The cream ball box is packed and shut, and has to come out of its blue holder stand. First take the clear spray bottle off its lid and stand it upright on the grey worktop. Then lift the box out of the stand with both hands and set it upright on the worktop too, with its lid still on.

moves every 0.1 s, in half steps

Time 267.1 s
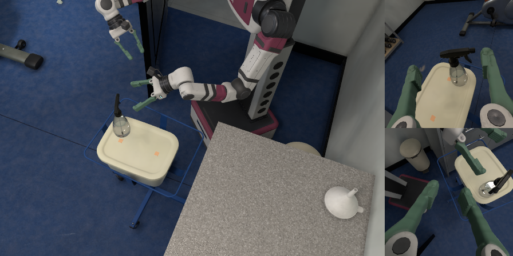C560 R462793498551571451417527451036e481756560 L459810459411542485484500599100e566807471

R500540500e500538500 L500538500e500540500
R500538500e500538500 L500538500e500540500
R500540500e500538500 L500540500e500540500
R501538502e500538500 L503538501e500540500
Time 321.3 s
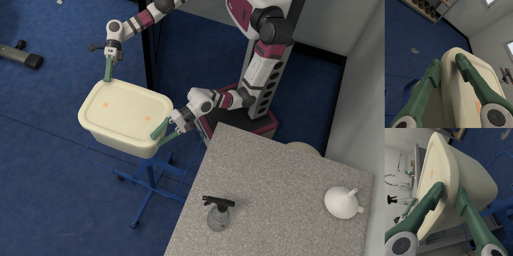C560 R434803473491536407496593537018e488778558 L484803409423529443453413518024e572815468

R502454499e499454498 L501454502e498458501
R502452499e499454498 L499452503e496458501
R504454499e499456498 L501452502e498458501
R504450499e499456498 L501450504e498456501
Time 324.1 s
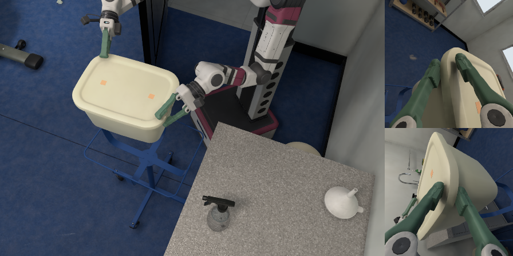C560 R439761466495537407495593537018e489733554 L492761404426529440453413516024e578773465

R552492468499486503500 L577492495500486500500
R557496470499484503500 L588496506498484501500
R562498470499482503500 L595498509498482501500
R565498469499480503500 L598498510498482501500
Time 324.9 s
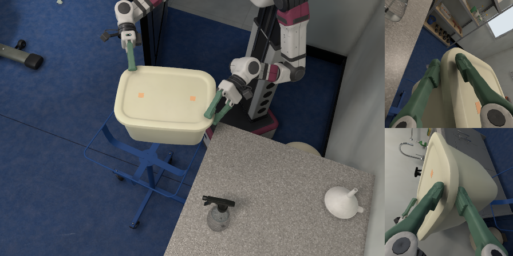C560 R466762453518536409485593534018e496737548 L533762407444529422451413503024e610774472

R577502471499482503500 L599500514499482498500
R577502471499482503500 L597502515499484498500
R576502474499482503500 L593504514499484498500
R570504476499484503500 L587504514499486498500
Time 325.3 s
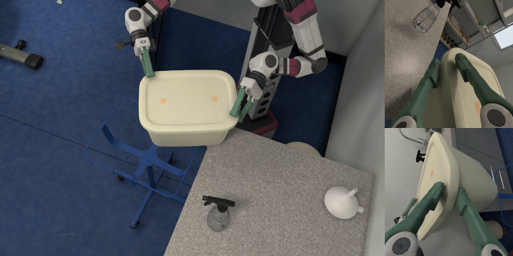C560 R482763448530537412481593532018e501739544 L554763410454529416451413496024e629768477

R562506479498486501500 L573504513497488499500
R551510483498488501500 L557508510497490499500
R533518490 L535518508499494498500
R516526496501496502500 L515526505
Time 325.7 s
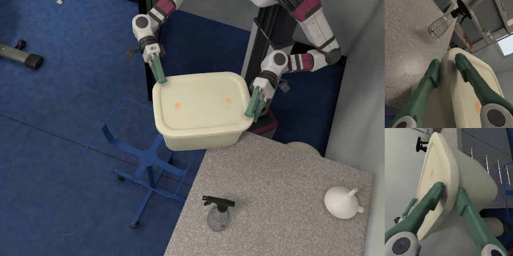C560 R490767445535536414479593530018e504739541 L565766412459529413452413494023e641761483

R506522498 L503522503
R504514499 L499514503
R504506499 L499506503
hold
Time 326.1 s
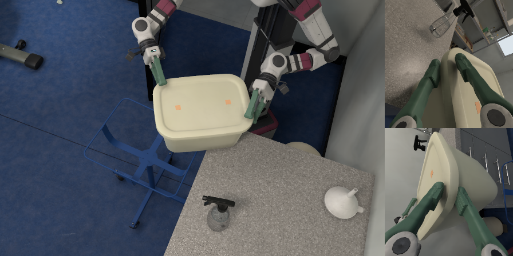C560 R490769445536536414479593530018e504737540 L565769412459528413451413494023e641762485

hold
hold
hold
hold
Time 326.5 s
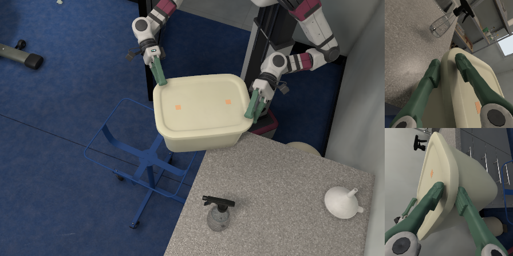C560 R490769445536536414479593530018e504737540 L565769413459528413451413494023e641762485

hold
hold
hold
hold
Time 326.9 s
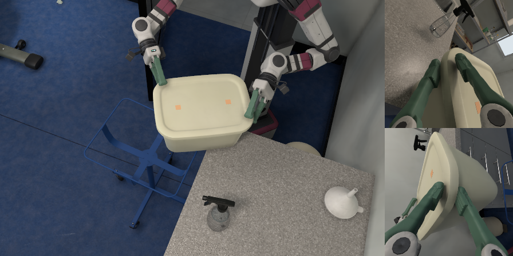C560 R490769445536536414479593530018e504737540 L565769413459528413451413494023e641762485

hold
hold
hold
R503502497501500502524
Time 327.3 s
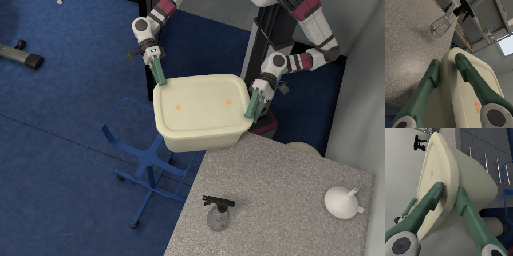C560 R490769445536536414479593530018e504737540 L565769413459528413451413494023e641762485

hold
hold
R503502497 L499504498
hold
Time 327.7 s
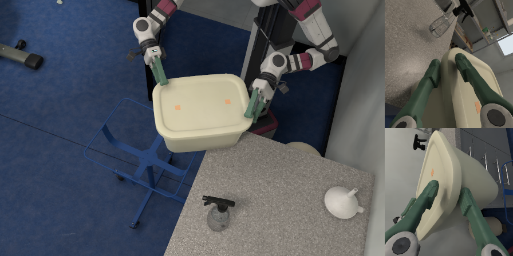C560 R491769445536536414478593530040e505738540 L564768413459528413451413494023e640763485

hold
hold
hold
hold
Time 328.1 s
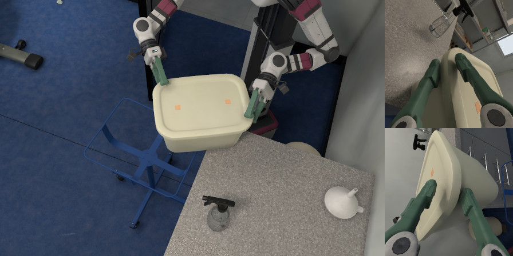C560 R491769445535537414478593530042e505738540 L564768413459528413452413494023e641763485

R497500503 L504506494
R496496508 L507506489501502497500
R492490514 L509504484501504497500
R489484523 L512504481500506496500
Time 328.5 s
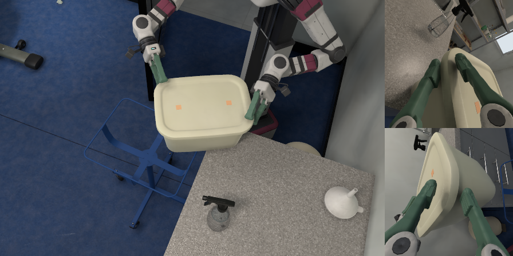C560 R490768447535537414478593531042e505741542 L565768411456528415452412496023e644758481

R485478533 L516506475500506496500
R479478540 L518506474500508496500
R469484542 L519504471500508496500
R463490537 L519504471499506496500
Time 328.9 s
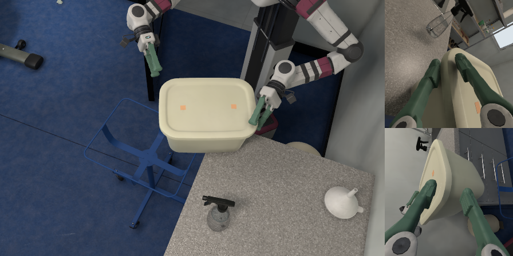C560 R484764456535537414478593531042e503747549 L568769405450528418452412499023e651743469

R458496531 L519504471499506496500
R462498525 L519504471500506496500
R472500517 L519504471500506494500
R486500508 L519504471500506494500
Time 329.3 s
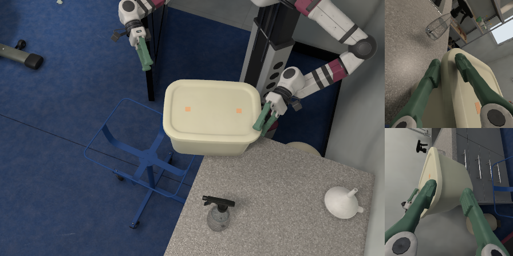C560 R476763461535536414478593530042e498745552 L571769400445528421452412503023e652728459

R494500502 L519504471500506496500
L520504469500506496500
L520504469500506496500
L522504468500508496500
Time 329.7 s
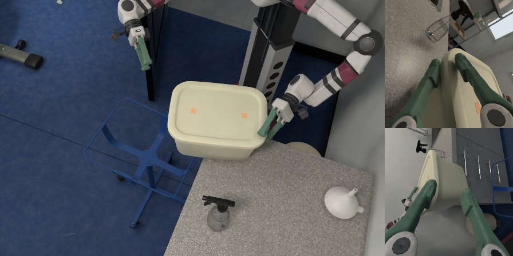C560 R476763462535537414478593530042e498744552 L574769395440528425453412505023e649714450

L523504466500508494500
L525504463500506494500
L526504460500506496500
L527504458499508496500
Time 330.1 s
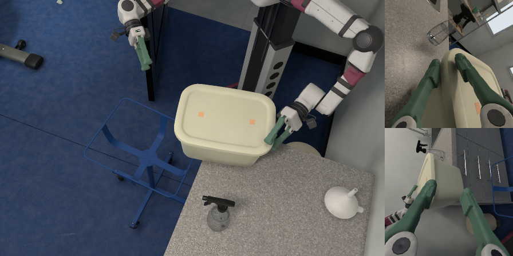C560 R476763462535536414478593530042e498744552 L579769388435528429453412509023e643704444

L530504455499508496500
L532504454499506496500
L532504454500506496500
L534504453500506496500
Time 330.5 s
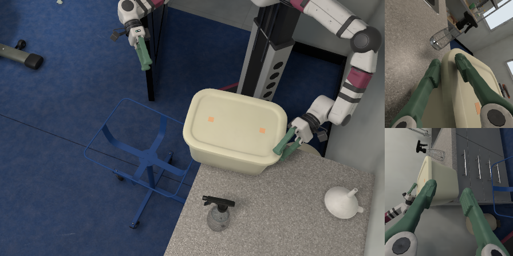C560 R476763462535537414478593530042e498744552 L585768378430528434454412512023e641703442

L536504452499506496500
L534504453499504496500
L534504453499504496500
L533504456499502496500
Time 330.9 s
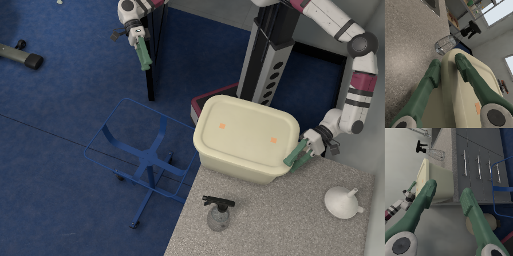C560 R476763462535537414478593530042e498744552 L592768369427528438454412515023e640707441

L529504459499502496500
L525504463
L521504471499500496500
L517504477499500496500
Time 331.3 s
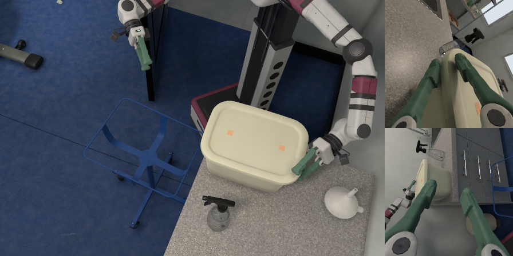C560 R476763462535537414478593530042e498744552 L597768362426528439455412516023e638713440

L511506485
L507506491
hold
hold
